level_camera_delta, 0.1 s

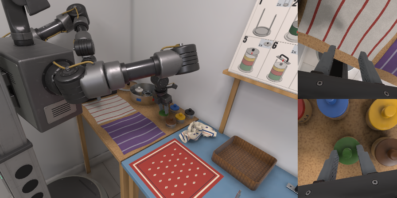R 115 562 869, 21 97 16, 62 -1 -78, 36. L -279 510 895, 5 100 7, 80 0 -60, 46. Base. Camera 1418, 2 49 87, 100 -5 0

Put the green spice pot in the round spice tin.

R500500500500500500464 L500500500
